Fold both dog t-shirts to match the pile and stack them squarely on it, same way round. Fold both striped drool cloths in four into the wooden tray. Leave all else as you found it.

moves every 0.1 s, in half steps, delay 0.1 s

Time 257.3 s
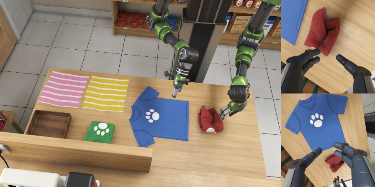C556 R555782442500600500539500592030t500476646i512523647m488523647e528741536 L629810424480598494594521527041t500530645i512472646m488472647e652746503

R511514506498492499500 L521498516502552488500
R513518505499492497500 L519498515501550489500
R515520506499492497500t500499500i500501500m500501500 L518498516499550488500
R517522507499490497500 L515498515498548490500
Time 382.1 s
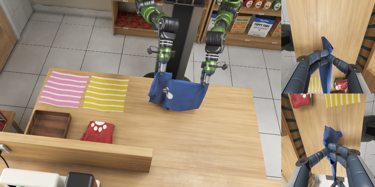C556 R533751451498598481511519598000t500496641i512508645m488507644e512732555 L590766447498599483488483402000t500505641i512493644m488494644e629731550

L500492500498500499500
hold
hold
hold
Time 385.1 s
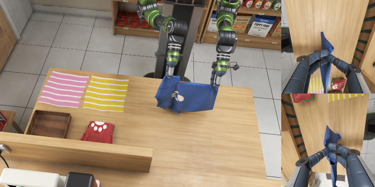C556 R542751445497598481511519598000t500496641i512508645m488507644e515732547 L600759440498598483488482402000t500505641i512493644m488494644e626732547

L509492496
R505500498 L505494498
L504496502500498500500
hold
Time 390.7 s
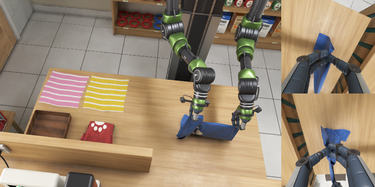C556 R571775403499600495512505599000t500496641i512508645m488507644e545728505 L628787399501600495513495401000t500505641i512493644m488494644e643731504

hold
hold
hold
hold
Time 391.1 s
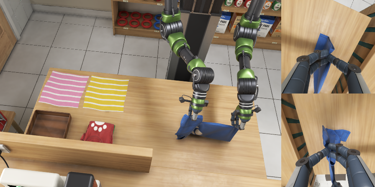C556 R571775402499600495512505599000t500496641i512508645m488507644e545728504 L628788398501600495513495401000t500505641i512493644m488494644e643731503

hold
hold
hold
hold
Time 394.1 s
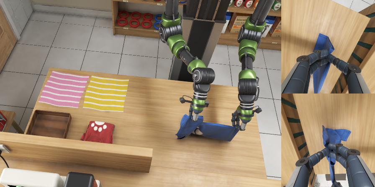C556 R572775401499600495512505599000t500496641i512508645m488507644e544731502 L629787397501600495513495401000t500505641i512493644m488494644e648732501

R492500541 L492498541 B513504500
R491498538 L491498538 B512504500
R493500535 L491498534 B511504500
R494498529 L494500529 B509503500
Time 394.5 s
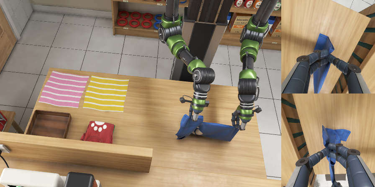C556 R572775402499600495512505599000t500496641i512508645m488507644e543732503 L629787398501600495513495401000t500505641i512493644m488494644e651732501

R495500522 L495500522 B507502500
R496498516 L498500517 B504501500
hold
R498498508
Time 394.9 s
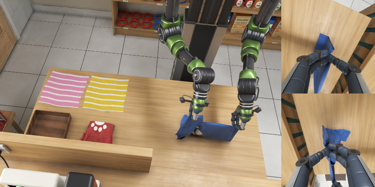C556 R571775402499600495512505599000t500496641i512508645m488507644e543732503 L628788398501600495513495401000t500505641i512493644m488494644e653732501

hold
hold
hold
L500498500
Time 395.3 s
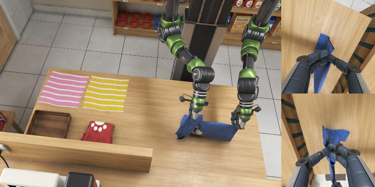C556 R571775403499600495512505599000t500496641i512508645m488507644e543732503 L628788399501600495513495401000t500505641i512493644m488494644e653732501

hold
hold
hold
hold
hold
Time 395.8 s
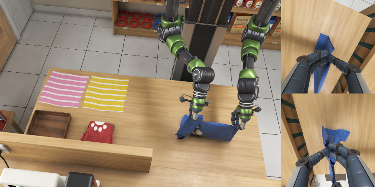C556 R571775403499600495512505599000t500496641i512508645m488507644e543732503 L628787399501600495513495401000t500505641i512493644m488494644e653732501

hold
R501502498 L499502497
R501504494 L501504494
R501510485 L501512485
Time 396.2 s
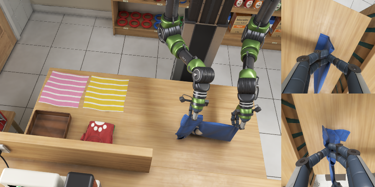C556 R571775403499600495512505599000t500496641i512508645m488507644e543732503 L628788398501600495513495401000t500505641i512493644m488494644e653732501

R501516476 L503518477
R503522468 L503524468498500499500
R504528462 L503530463
R504532457 L503534456496500500500
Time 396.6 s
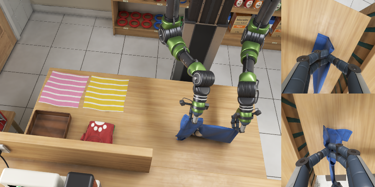C556 R572778399499600495512505599000t500496641i512508645m488507644e544732500 L629791395501600495513495401000t500505641i512493644m488494644e652732498

R505534453 L504538454
R506536451 L504540450
R506536451 L506540451
R506536451 L505538453496500500500
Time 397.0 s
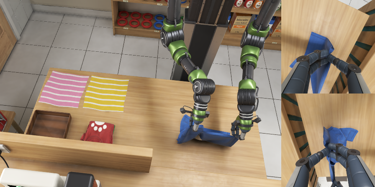C556 R573783391499600495512505599000t500496641i512508645m488507644e546731494 L629797387501600494513494401000t500505641i512493644m488494644e650732492

R504534454 L504536454
R504530459 L504532459
R503526465 L503528465
R502520474 L502522474
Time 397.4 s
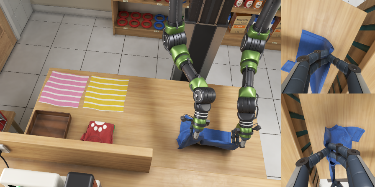C556 R573789384499600495512505599000t500496641i512508645m488507644e548730487 L630802380501600492513492401000t500505641i512493644m488494644e648732485

R503514481 L500514482
hold
L500502496
hold
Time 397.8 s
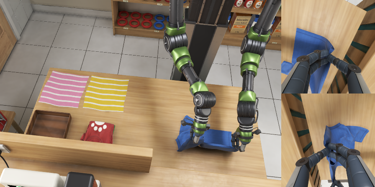C556 R574791381499600495512505599000t500496641i512508645m488507644e549729483 L630805377501600492513492401000t500505641i512493644m488494644e647731481

R499498502
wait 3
R502500501 L502500501
R504500497 L503502499
R507504495 L507506495
R512506490 L511508492498500499500
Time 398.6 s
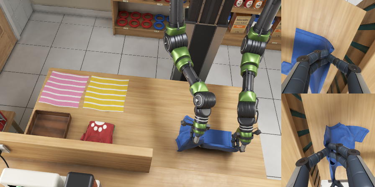C556 R574791381499600495512505599000t500496641i512508645m488507644e549729483 L630805376501600492513492401000t500505641i512493644m488494644e647731481

R518508487 L515512488498498499500
R522510484 L519516485
R524512481497502501500 L521520482
R525514479 L522522480
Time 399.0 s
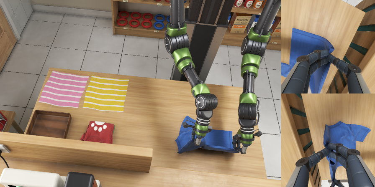C556 R576793379499600495512505599000t500496641i512508645m488507644e550728480 L632807375501600491513491401000t500505641i512493644m488494644e647731479

R525514479 L522522480
R527514478 L522522480498498499500
R526512477498500499500 L522520480
R524514481 L521518482
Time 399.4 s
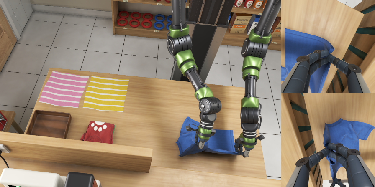C556 R580795375499600494513506599000t500496641i512508645m488507644e553726476 L636811371501600491513491401000t500505641i512493644m488494644e647730475

R521510482498502499500 L520516483
R518510487 L518516487497500501500
R515506490 L513510489
R510506494 L508508493
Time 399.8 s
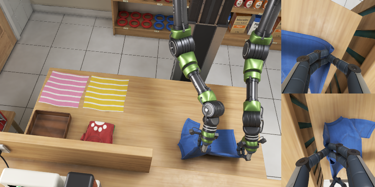C556 R584797372499600493513507599000t500496641i512508645m488507644e555724472 L639814368502600491514490401000t500505641i512493644m488494644e647729471

L504504497
hold
hold
R499498502
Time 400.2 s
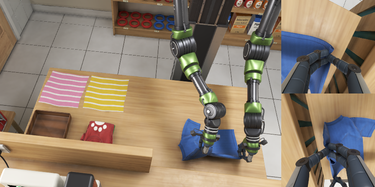C556 R585798371499600493513507599000t500496641i512508645m488507644e556723470 L640815367501599490514490402000t500505641i512493644m488494644e647729470

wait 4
Re500514500 L499496502e499514502
R499496502e499524502 Le500524504
Re498536504 Le502536510
Re497542505 Le501542512
Re497548505 Le501548512
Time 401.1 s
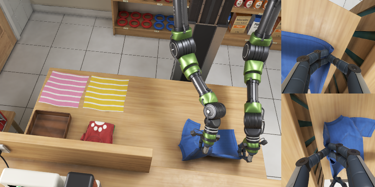C556 R585798371499600493513507599000t500496641i512508645m488507644e556726471 L640815367501599490514490402000t500505641i512493644m488494644e648732471

Re498552504 Le501554512
Re498556504 Le501558512
Re499558502 Le502560510
Re499560502 Le500560509
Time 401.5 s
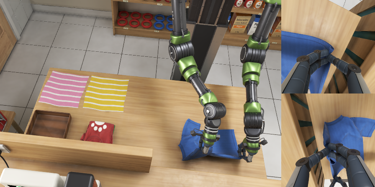C556 R585798370499600493513507599000t500496641i512508645m488507644e555734472 L640815367501599490514489402000t500505641i512493644m488494644e648739473

Re500558500 Le501560507
Re501558498 Le500560504
Re502556496 Le501558503
Re502552496 Le500554500
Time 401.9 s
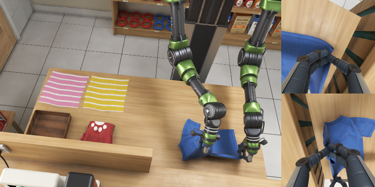C556 R585798370499600493513507599000t500496641i512508645m488507644e555743472 L640815367501599490514489402000t500505641i512493644m488494644e648749475

R499500502e503544495 Le500548500
Re503538495 L501500503e499540497
Re503530495 Le499532497
hold
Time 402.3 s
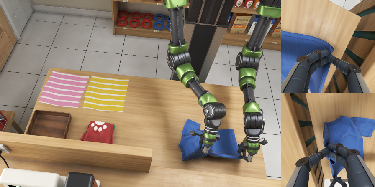C556 R585798371499600493513507599000t500496641i512508645m488507644e555751472 L640815367501599490514489402000t500505641i512493644m488494644e648757476

L499500502
hold
hold
hold
hold
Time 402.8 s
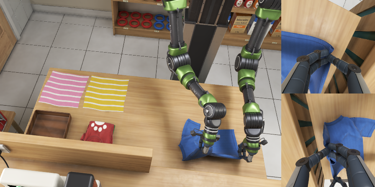C556 R585798370499600493513507599000t500496641i512508645m488507644e555753472 L640815367501599490514490402000t500505641i512493644m488494644e648759476

hold
R501504498500498500500 L500502500
R501508494 L501506498
R500516487497496501500 L501514494498500499500
R500522479497494501500 L500522491
R500528475496492500500 L501528489496500498500
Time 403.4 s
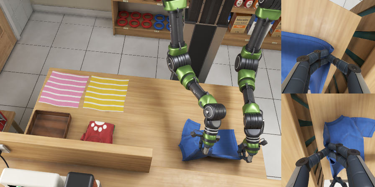C556 R585799370499600493512507599000t500496641i512508645m488507644e556753471 L640816367501599490514490402000t500505641i512493644m488494644e648759476

R501532473496490500500 L502532488
R500534478496490500500 L501530489496500500500
R499534484494490499500 L502530492494500499500
R499532493493492501500 L501528498494500499500
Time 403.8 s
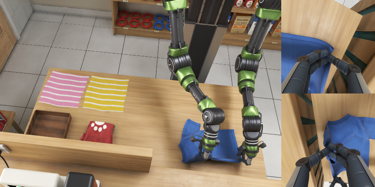C556 R585804365499600491508509599000t500496641i512508645m488507644e556752469 L641821364502599488514488402000t500505641i512493644m488494644e648759474

R498530499491492500500 L500526500492502498500
R499528506487494500500 L500522504491504500500
R498530512484494501500 L499520506491504500500
R498530517482496500500 L501520507489506499500
